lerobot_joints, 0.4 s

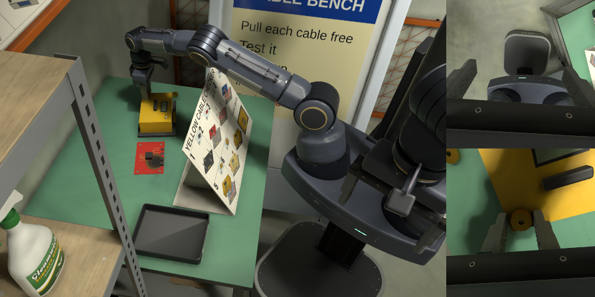R joints 67 54 -34 41 26 71 148, 175 -802 81, 0 0 -100, 84 55 0, 32. L joints -32 25 3 55 -19 111 30, 437 90 510, 0 0 -100, 0 -100 0, 110. Torso joints 577. Base. Camera 828 98 987, -52 -42 -74, -66 75 4
{"right_j1.pos": 67.2, "right_j2.pos": 53.9, "right_j3.pos": -34.2, "right_j4.pos": 40.6, "right_j5.pos": 26.5, "right_j6.pos": 70.5, "right_j7.pos": 148.4, "right_grip.pos": 30, "left_j1.pos": -31.7, "left_j2.pos": 25.0, "left_j3.pos": 3.2, "left_j4.pos": 54.7, "left_j5.pos": -19.0, "left_j6.pos": 111.0, "left_j7.pos": 29.5, "left_grip.pos": 100, "t1.pos": 577.4, "forward.pos": 0.0, "left.pos": 0.0, "turn_left.pos": 0.0}

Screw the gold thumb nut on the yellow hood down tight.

{"right_j1.pos": 68.1, "right_j2.pos": 53.5, "right_j3.pos": -30.7, "right_j4.pos": 40.5, "right_j5.pos": 23.2, "right_j6.pos": 70.1, "right_j7.pos": 126.4, "right_grip.pos": 29, "left_j1.pos": -31.7, "left_j2.pos": 25.0, "left_j3.pos": 3.2, "left_j4.pos": 54.7, "left_j5.pos": -19.0, "left_j6.pos": 111.0, "left_j7.pos": 29.5, "left_grip.pos": 100, "t1.pos": 577.4, "forward.pos": 0.0, "left.pos": 0.0, "turn_left.pos": 0.0}
